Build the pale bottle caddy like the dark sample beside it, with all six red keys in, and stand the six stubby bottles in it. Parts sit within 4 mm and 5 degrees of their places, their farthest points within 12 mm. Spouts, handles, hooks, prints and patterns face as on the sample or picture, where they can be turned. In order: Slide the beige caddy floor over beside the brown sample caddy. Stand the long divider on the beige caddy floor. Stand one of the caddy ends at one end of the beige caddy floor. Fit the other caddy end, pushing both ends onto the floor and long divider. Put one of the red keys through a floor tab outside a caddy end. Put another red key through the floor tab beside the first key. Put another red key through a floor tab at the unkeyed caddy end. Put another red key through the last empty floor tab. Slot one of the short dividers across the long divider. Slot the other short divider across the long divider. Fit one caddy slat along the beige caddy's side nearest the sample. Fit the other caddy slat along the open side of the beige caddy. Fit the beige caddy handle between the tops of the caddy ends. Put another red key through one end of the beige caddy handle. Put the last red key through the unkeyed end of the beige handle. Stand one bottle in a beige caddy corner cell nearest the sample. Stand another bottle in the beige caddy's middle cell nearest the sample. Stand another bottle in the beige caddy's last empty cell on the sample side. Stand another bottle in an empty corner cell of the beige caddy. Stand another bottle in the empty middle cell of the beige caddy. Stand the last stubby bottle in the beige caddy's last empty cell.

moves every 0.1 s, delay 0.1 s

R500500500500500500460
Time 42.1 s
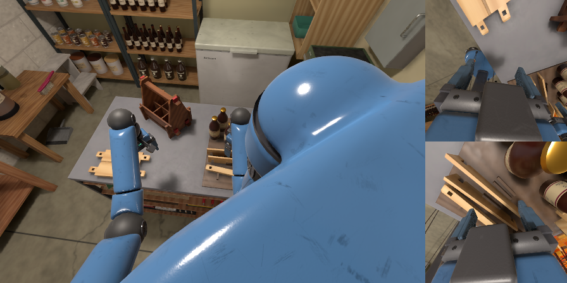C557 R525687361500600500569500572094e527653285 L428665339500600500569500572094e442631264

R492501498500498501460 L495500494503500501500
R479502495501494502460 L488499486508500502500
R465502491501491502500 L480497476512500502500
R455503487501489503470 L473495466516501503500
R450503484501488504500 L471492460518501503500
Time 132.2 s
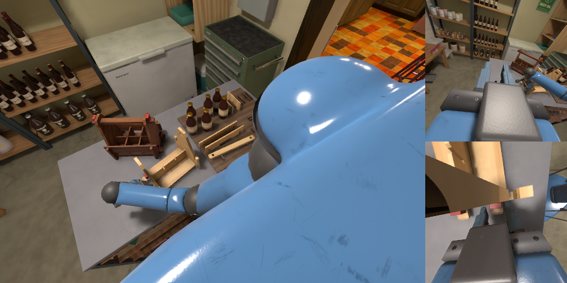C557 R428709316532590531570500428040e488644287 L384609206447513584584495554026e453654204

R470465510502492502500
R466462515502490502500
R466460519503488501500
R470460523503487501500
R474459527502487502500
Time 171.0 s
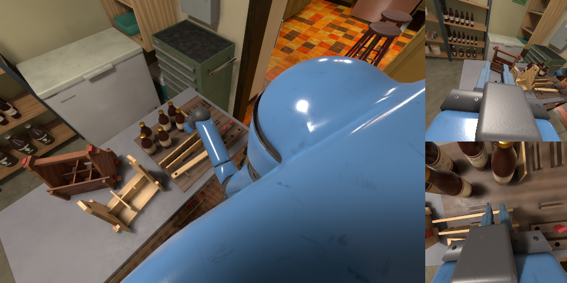C557 R467690392464588533567500574017e519651301 L384609206447513584584495554026e453654205

R503512547501502501500
R497510542501502501500
R492506532
R491503521
R494501511
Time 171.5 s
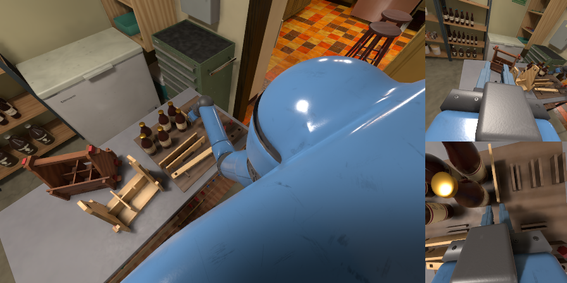C557 R468696416464587534568500573017e515644320 L384609206447513584584495554026e453653204

R498500504
hold
hold
hold
hold
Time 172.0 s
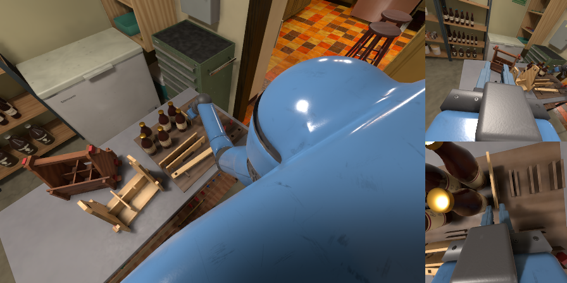C557 R466696419464587534569500573017e513643323 L384609206447513584584495554026e453654205

R496508503
R493515505500501500500
R492516506
R494514505
R497508503
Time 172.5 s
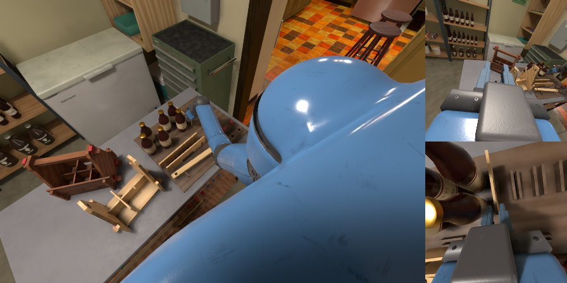C557 R464702421464587535569500572017e512641326 L384609206447513584584495554026e453654205

R499503501
hold
R500499499500500500483
hold
hold
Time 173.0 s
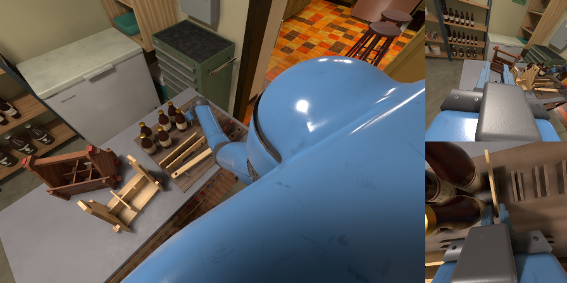C557 R463704422464587535569500572017e511640327 L384609206447513584584495554026e453654205

hold
hold
hold
R501498500
R501492500
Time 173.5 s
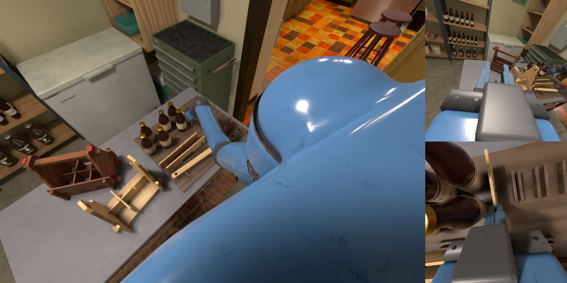C557 R463704422464587535569500572005e511640327 L384609206447513584584495554026e453654204

R500486500
R500484500
R500486500
R500492500
R500497500
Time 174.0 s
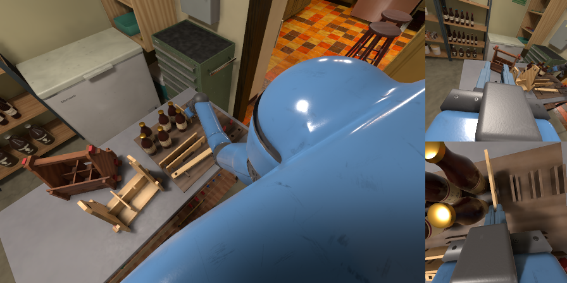C557 R463697422464587535569500572005e511641326 L384609206447513584584495554026e453654205

hold
hold
R503487498502500501500
R506472496503500502500
R508460492504500503500
R509453488505500504500
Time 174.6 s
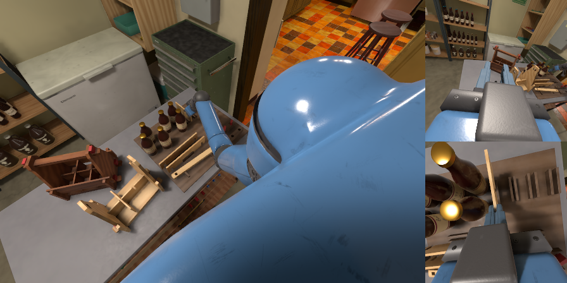C557 R465691421463585537569499572005e513642324 L384609206447513584584495554026e453653204

R506450483505501504500
R502451479504501503500
R497455473503500503500
R493460468503499502500
R487467462502499502500
